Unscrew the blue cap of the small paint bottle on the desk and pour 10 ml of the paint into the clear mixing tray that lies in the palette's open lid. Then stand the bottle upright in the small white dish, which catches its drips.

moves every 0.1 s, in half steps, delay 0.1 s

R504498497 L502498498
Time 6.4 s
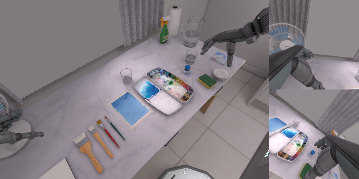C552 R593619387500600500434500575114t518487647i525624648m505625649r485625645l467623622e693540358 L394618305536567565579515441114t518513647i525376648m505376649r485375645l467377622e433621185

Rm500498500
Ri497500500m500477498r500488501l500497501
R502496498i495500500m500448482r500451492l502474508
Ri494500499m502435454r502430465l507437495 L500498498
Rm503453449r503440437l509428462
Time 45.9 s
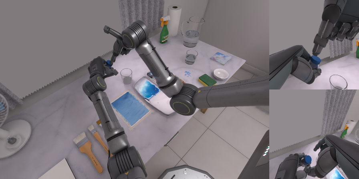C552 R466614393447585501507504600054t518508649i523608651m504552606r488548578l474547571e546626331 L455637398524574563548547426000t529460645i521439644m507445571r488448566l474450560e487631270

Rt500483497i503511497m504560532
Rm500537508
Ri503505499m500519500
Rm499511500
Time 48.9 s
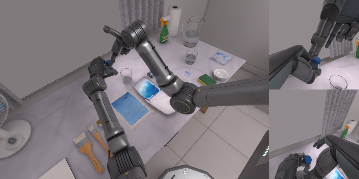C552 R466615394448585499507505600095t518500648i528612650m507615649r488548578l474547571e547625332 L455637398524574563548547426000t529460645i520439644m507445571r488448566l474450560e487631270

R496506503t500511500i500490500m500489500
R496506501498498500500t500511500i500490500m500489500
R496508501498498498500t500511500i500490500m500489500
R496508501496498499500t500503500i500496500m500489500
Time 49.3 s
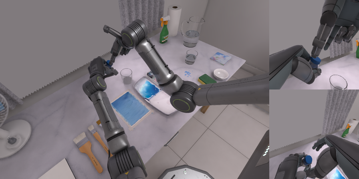C552 R465616394448585497505507600069t518514648i528599650m507602649r488548578l474547571e547625334 L455637398524574563548547426000t529460645i520439644m507445571r488448566l474450560e487631270

R494508503t500502500i500496500m500495500
R494508503496498501500t500502500i500496500m500495500
R494508501t501511499i499493499m500495499r500500499l501500499
R494510499t500499500i500499500m500499500r500500501l501500500
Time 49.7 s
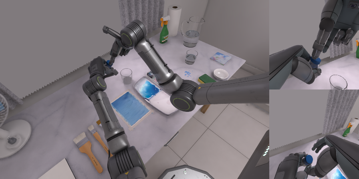C552 R464618395448585494504509599057t518518648i528593650m507593649r488548578l474547571e547624335 L455637398524574563548547426000t529460645i520439644m507445571r488448566l474450560e487631270

R493510497t500501500i500499500m500499500
R493512497t499497500i500501500m500501500r500500501
R493512497
R493512497
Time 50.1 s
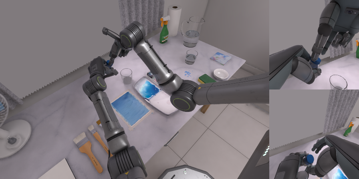C552 R463620395448585494504510599053t518520648i528591649m507591649r488548579l475547571e547625334 L455637398524574563548547426000t529460645i520439644m507445571r488448566l474450560e487631270

R493512497
R492512497
R491514495
R491514495
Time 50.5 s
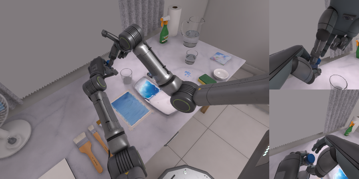C552 R461622395448585494504510599053t517520648i528591649m507591649r488548579l475547571e547625333 L455637398524574563548547426000t529460645i520439644m507445571r488448566l474450560e487631270

R491512495
R493510497
R495506497
hold
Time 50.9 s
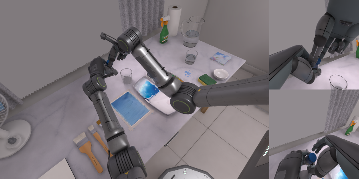C552 R460624394448585494504510599053t517521648i528591649m507591649r488548579l475547571e547625332 L455637398524574563548547426000t529460645i520439644m507445571r488448566l474450560e487631269

hold
Rt501498501
hold
hold
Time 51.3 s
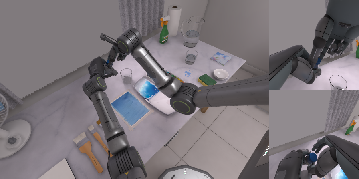C552 R460625394448585494504510599053t518521648i528591649m507591649r488548579l475547571e547625332 L455637398524574563548547426000t529460645i520439644m507445571r488448566l474450560e487631269

R500500498t500503500i500497500m500497500
Rt500505500i500495500m500496500
Rt500505500m500496500
Rt500505500i500495500m500496500
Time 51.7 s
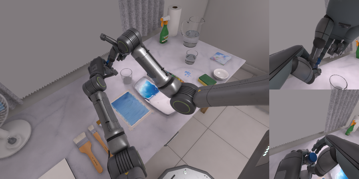C552 R460625394448585494504510599047t518524648i528588649m507588649r488548579l475547571e547626332 L455637398524574563548547426000t529460645i520439644m507445571r488448566l474450560e487631269

Rt500504500i500496500m500496500
Rt500505499i500496500m500496500
Rt500505499i500496500m500496500
Rt500504500i500496500m500496500 Lt497458478
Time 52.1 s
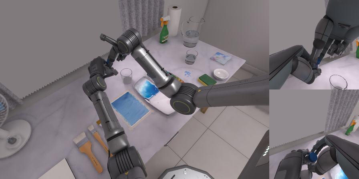C552 R460625394448585494504510599036t518529648i528583649m507584649r488548579l475547571e547626332 L455637398524574563548547426000t529460645i520439644m507445571r488448566l474450560e487631270

Ri501500500m500496500
Rt500503500i500501500m500496500
Rt500502500i500498500m500499500
Rt501520494i499488497m500491496r500500497l500500498
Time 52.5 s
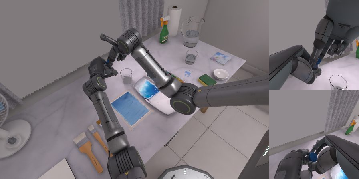C552 R460625394448585494504510599032t518532648i528583649m507581649r488548579l475547571e547626332 L455637398524574563548547426000t530460645i520439644m507445571r488448566l474450560e487631269

Rt502528491i498484496m500486495r500500496l500500497
Rt502526491m500487495l501500497
Rt503530489i497484495m499485494r500500496l501501497
Rt504534486i497481494m499483493l501501497
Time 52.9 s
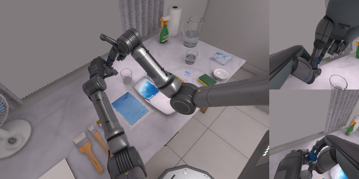C552 R460625394448585494504510599028t518535647i528581649m507580648r488548575l475547568e547626332 L455637398524574563548547426000t530460645i520439644m507445571r488448566l474450560e487631269

Rr500500497
Rt505533487r500501497l500500497
Rr500501497
hold
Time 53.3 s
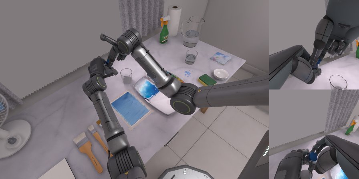C552 R460625394448585494504510599027t518535647i528581649m507579648r488548571l475548564e547626332 L455637398524574563548547426000t530460645i520439644m507445571r488448566l474450560e487631270

Rm500484494r500501497l500501498
R502498498506492499500 L502498498498502500500
R502498498512480500500 L502498498496508499500
R502498498518470501500r499501498l500501499 L502498498492512499500
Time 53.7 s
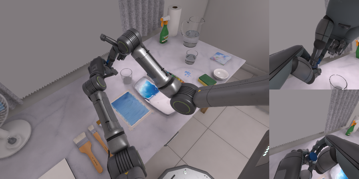C552 R460625394448585494500507600027t519535647i528581649m507579648r489549568l474549562e547626331 L455637398525575562547546425000t530460645i520439644m507445571r488448566l474450560e487630270

R502498498521466503500 L502496498492514499500
R502496498519472503500 L502496498492512499500
Rt500537484i498478493m500483493r500502499
Rt498542481i498476492m500482492
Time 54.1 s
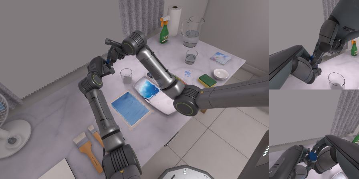C552 R460625395448585494485498599026t525535647i528581649m506577648r488550567l474550561e551629331 L455637398529577557542543420000t530459645i520439644m507445571r488448566l474450560e483628271

Rt498546477i497473490m500480491
Rt497546477
hold
R500498498502496500500 L502498500498502500500
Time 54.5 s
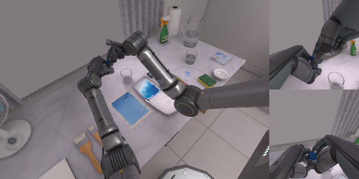C552 R460625394448585494484497599025t524536647i527581649m506577648r488551566l474550561e551629331 L455637398530577557542543420000t531459645i520439644m507445571r488448566l474450560e482628271

R502498498508486501500 L502498498496506501500
R502498498514476502500t496545477 L502498498494510501500
R502498498519470503500 L504498497492512501500
R502498498519470503500t494544478 L504498497492514501500
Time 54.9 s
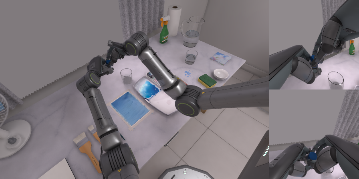C552 R460625394448585494477493597025t526537647i527581649m506576648r488551566l474550561e553630332 L455637398531578555540541418000t531459645i520439644m507446571r488448566l474450560e481627271

Rt491544478i498472490
R499496496508488501500
R499496496t488544478m501483492 Lt494459479i507531481
hold
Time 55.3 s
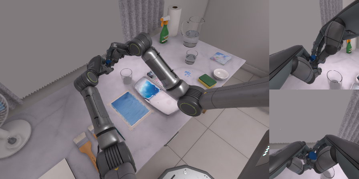C552 R460625395448585494468487594024t528537647i527582649m506575648r488551566l474550561e556632333 L455637397533579552537540416000t532459645i520439644m507446570r488448566l474450560e479626272

Rt487544478
Rt486544477 L504498499
R500498498506490501500 L504498499494506501500
R502498498512480502500 L504498499492510499500
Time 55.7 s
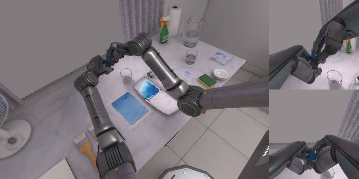C552 R460625395448585494467487594024t528537647i527581649m506575648r488551566l474550561e556632333 L455637397533579552537540416000t532459645i520439644m507446570r488448566l474450560e479626272

R502498500516472502500 L504498499490514499500
R502498500519468503500 L504498499490516499500t493459479
R502498498516472502500 L504498497490514499500
hold
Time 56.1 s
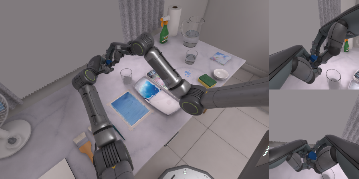C552 R460625395448585494456480587024t529537646i527582649m506575648r488551566l474550561e559633335 L456637397537580547533537413000t532459645i521439644m507446570r488448566l474450560e476623273

hold
hold
R500498498 Lt491459479
hold
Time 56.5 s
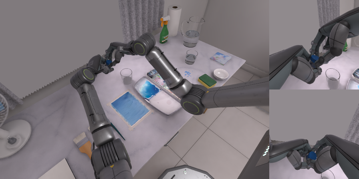C552 R460625395448585494453478586024t529537646i527582649m506575648r488551566l474550561e560633335 L456637397537580546532536412000t532459644i521440644m507446570r488448566l474450560e476623273

R500498498504492501500 L504498499496506501500
R500498498510486501500 L504498499494510501500
R502500498514478502500 L504498499492512501500
R502500498518472501500 L504498499492514501500
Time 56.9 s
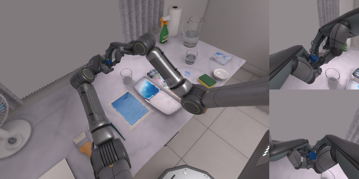C552 R460625395448585494450476583024t528537647i527582649m506575648r488551566l474550561e561633336 L456637397538581545530535411000t532459644i521440644m507446570r488448566l474450560e475622274

R502500500516472502500 L504498497492514499500
R502498498512478502500 L504498497492512501500
R502500500t497544479i497478493m500477489
Rt504542481i496481494m499475488
